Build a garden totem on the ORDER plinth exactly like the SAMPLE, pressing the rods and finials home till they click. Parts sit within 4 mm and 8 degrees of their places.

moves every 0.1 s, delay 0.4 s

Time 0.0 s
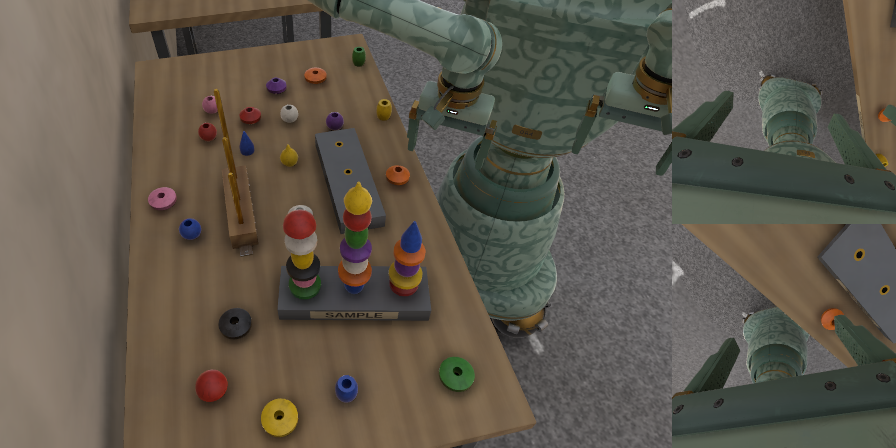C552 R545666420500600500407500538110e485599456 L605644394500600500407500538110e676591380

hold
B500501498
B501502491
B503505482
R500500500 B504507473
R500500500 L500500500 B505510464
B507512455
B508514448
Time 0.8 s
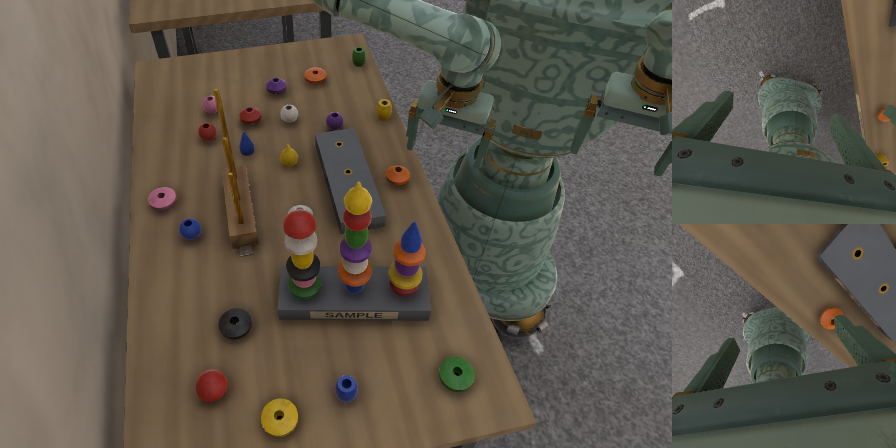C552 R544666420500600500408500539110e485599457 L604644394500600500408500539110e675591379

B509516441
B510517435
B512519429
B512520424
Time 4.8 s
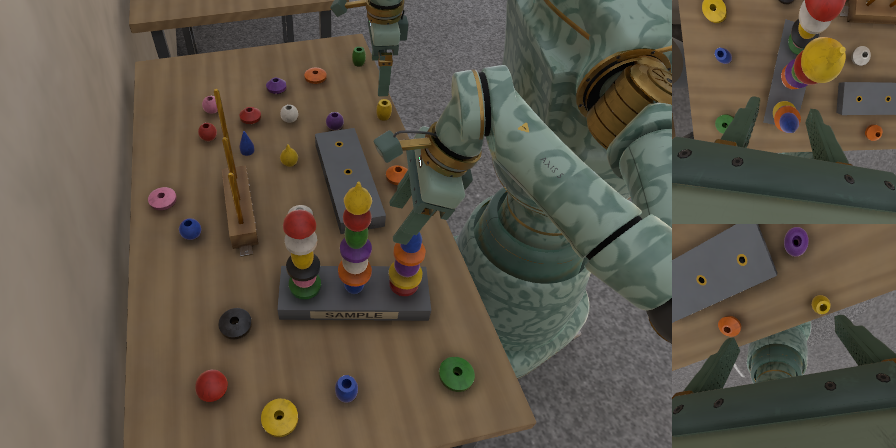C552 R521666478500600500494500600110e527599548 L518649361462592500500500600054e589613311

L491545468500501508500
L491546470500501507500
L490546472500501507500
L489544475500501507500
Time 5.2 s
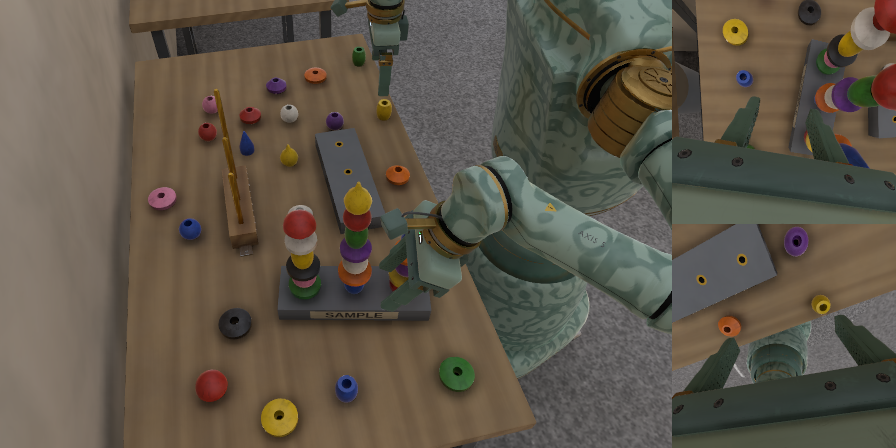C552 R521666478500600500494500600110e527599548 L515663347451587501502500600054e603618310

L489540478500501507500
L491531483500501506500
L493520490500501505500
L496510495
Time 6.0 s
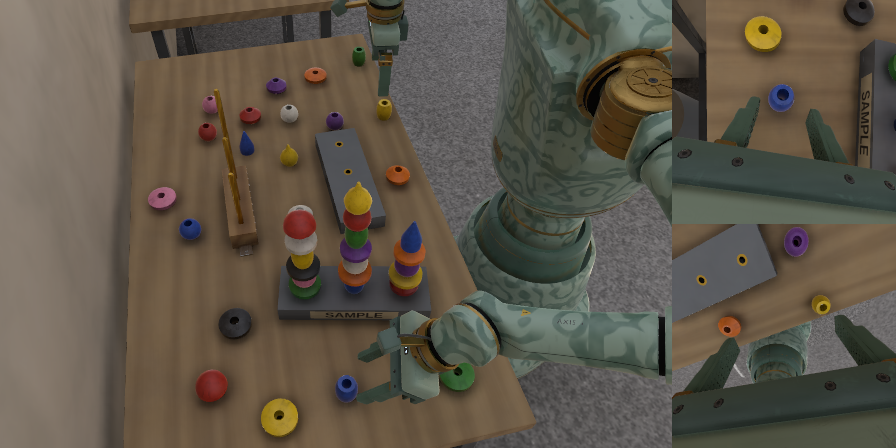C552 R521666478500600500494500600110e527599548 L507694328436577503505500600054e605620311

R502500498499501499500
R506500496497504497500e500502499
R510500493496507494500e500501500
R513500489494509492500e500501500
R516499485492512489500e500502500
R519497481491516486500e500503501
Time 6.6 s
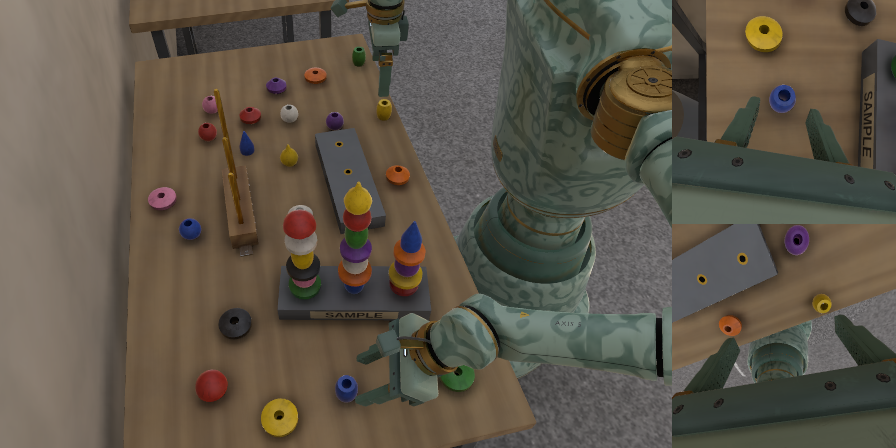C552 R521666478501600499495501600110e527600548 L506694328436577503504500600054e605620311

R522494478490520484500e501502502
R524491474489523481500e501503502
R523487470489526477500e500504501
R520482467489530473500e500505501
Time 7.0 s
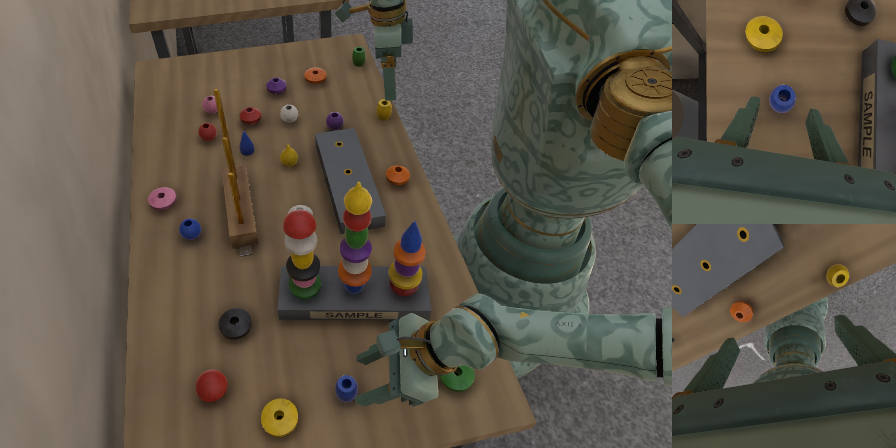C552 R528666471516598487515511598110e527600549 L506694328436577503504500600054e605620311

R517477464489533470500e501504503
R512471462490536467500e501504503
R504466461492539463500e501504504
R494464462493541459500e501506504
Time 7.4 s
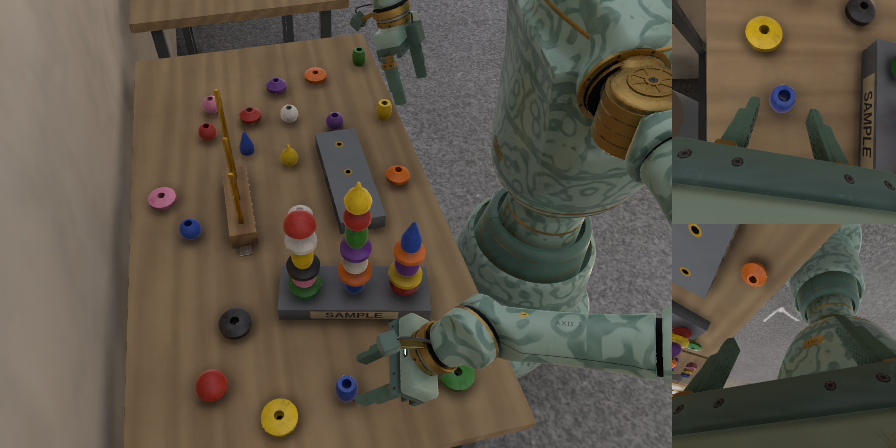C552 R537661459536586463554513583110e527601549 L506694328436577503504500600054e605620311

R483463465494542455500e501507504
R472464469495543452500e501508504
R461468474496544450500e501508503
R452474480497544448500e501507503
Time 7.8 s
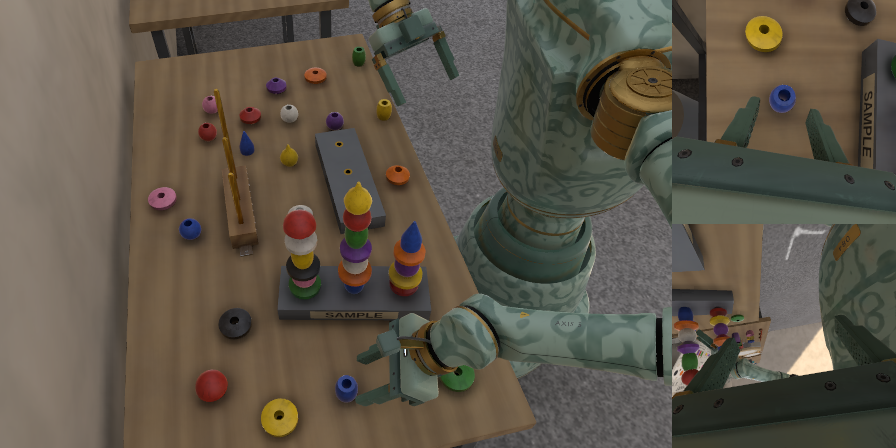C552 R540649445544562435587488548110e527602549 L506694328436577503504500600054e605620311

R446483488497543447500e501507504
R441493497497542446500e501507503
R440504505497542446500
R443513512497541447500
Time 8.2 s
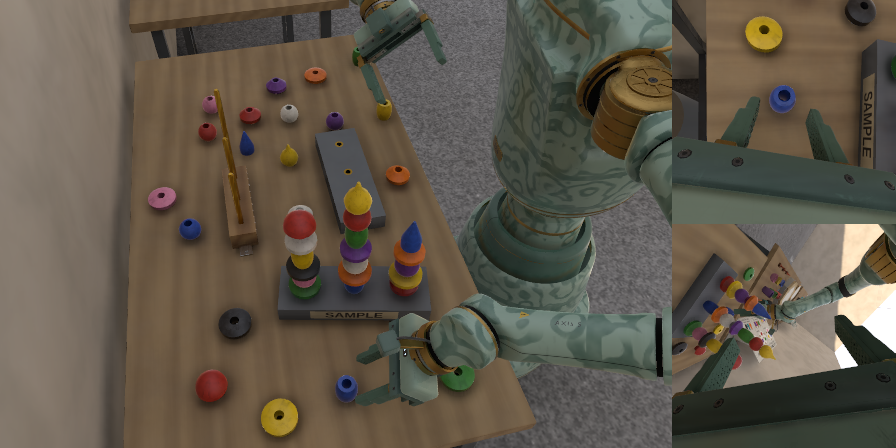C552 R524634431522529407563423491110e528604551 L506694328436577503504500600054e605620311

R448522519497540448500
R454529524498538451500
R462535528499537453500
R472537530499535457500e501506503
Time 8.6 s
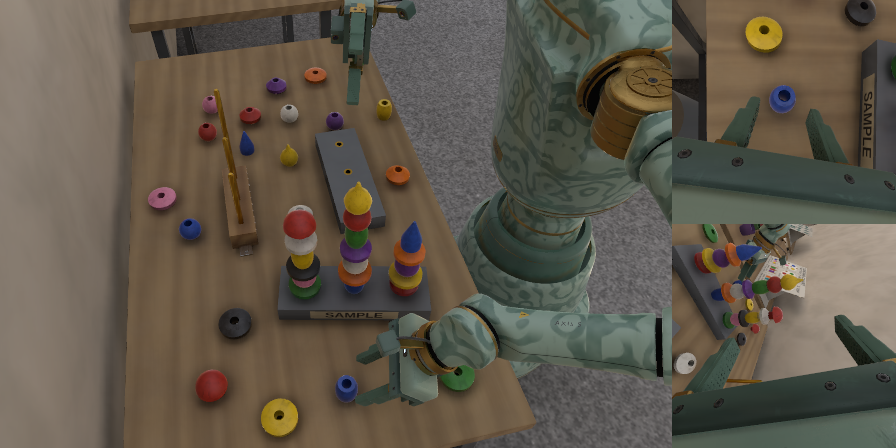C552 R503634431487522403491403479110e528606552 L506694328436577503504500600054e605620311

R481538531499533461500
R489536530500530465500
R495533528501527469500
R500529525502524473500
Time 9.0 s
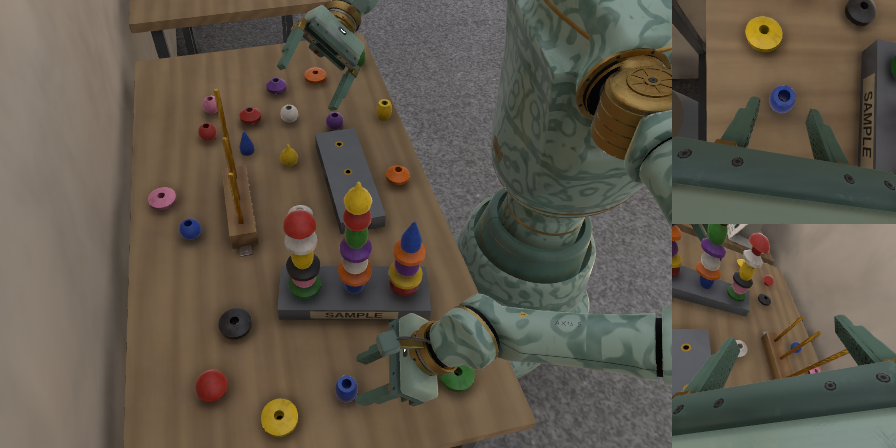C552 R485646441459539418425434506110e528607552 L506694328436577503504500600054e605620311

R503525522502520477500e500502500
R505520518501516481500e500503500
R505516515501513485500e500502500
R504511511502510490500e500501501
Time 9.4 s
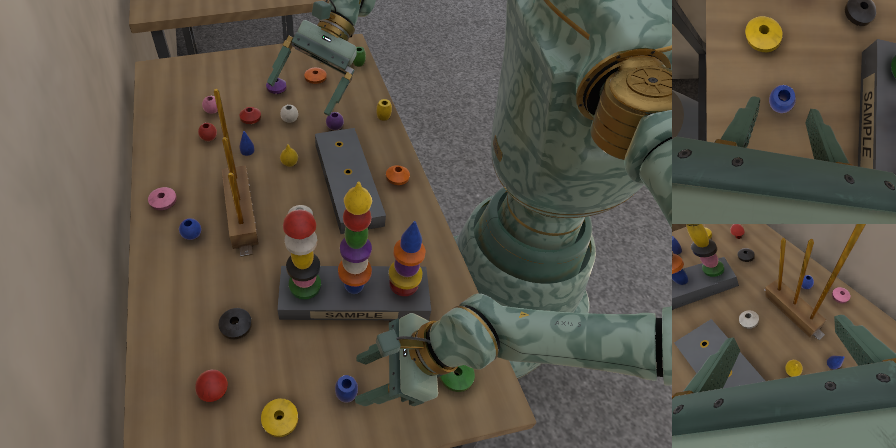C552 R481661453453562437413476542110e529610554 L506694328436577503504500600054e605620311

R503506506501506494500
R502502502
R501500501500500499500
R501500500
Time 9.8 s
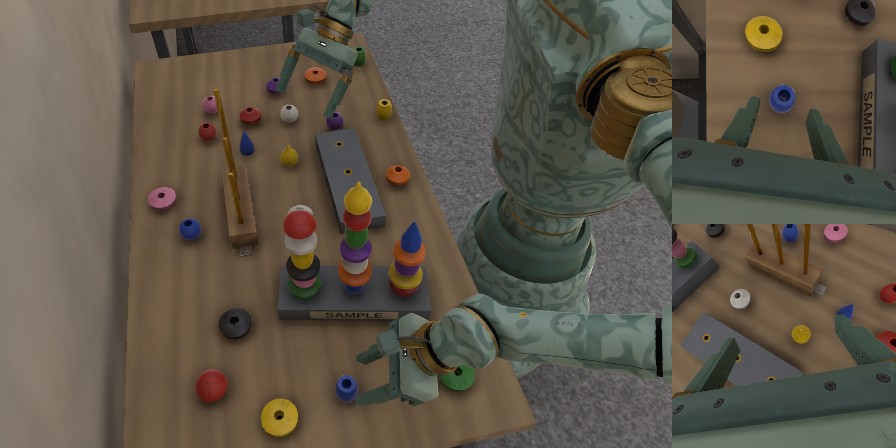C552 R482670461458575450422498563110e529611554 L506694328436577503504500600054e605620311

hold
hold
hold
hold
